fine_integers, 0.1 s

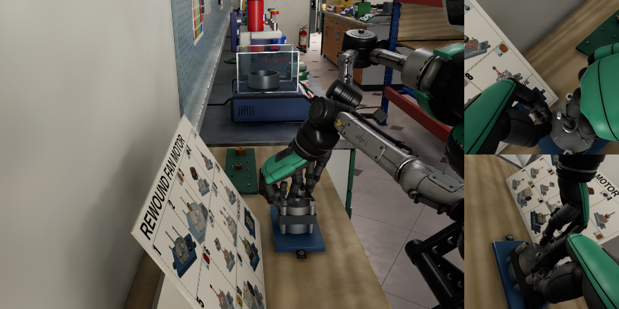R 433 -31 951, 14 13 -98, 68 71 19, 3, tips 15 38 123, 24 55 126, 6 57 125, -10 40 62, -21 40 55. L 492 30 953, -14 -14 -98, -96 25 10, 4, tips 16 -38 124, 24 -55 125, 7 -60 125, -10 -40 63, -21 -39 57. Base. Camera 573 762 1363, 3 -92 -39, -100 -2 -3
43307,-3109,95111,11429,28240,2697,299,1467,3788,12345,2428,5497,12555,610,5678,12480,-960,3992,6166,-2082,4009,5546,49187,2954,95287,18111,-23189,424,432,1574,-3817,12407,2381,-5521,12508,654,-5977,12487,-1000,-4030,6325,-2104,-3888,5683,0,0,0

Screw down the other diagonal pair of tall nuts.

43264,-2980,95253,16658,25879,3001,0,1630,4661,12057,2227,4752,12304,596,5141,12217,-963,3991,5995,-2084,4001,5349,49245,3030,95360,13591,-26151,1073,0,1638,-5006,12019,2210,-4837,12255,638,-5458,12277,-1005,-4040,6124,-2011,-3962,5477,13,9,2
